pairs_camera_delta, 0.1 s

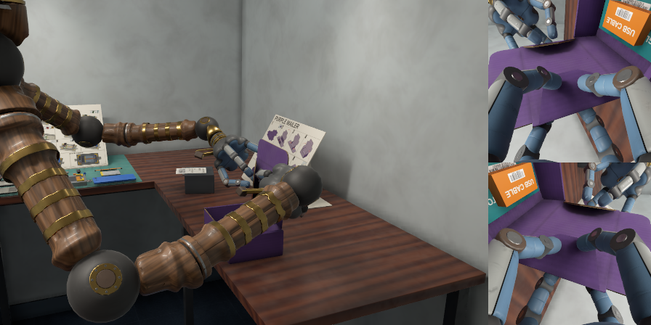R 89 83 1169, -10 13 99, 68 -71 16, 40, tips 0 -29 177, 30 -3 177, 0 30 177, -30 1 177. L 27 42 1324, 54 55 -63, -73 68 -3, 44, tips 0 29 177, 30 1 177, 0 -35 177, -31 -1 177. Base. Camera 538, 1 -97 -25

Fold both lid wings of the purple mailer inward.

R: position x=+0 y=+0 z=+0 grip=+13 thumb thumb_x=+0 thumb_y=-8 thumb_z=+1 index index_x=+18 index_y=+6 index_z=+3 middle middle_x=+0 middle_y=+8 middle_z=+1 ring ring_x=-9 ring_y=-1 ring_z=+2 | L: position x=+0 y=+0 z=+0 grip=+13 thumb thumb_x=+0 thumb_y=+9 thumb_z=+1 index index_x=+17 index_y=-3 index_z=+2 middle middle_x=+0 middle_y=-8 middle_z=+2 ring ring_x=-13 ring_y=+3 ring_z=+1 | base forward=+0 left=+0 turn_left=+0.0
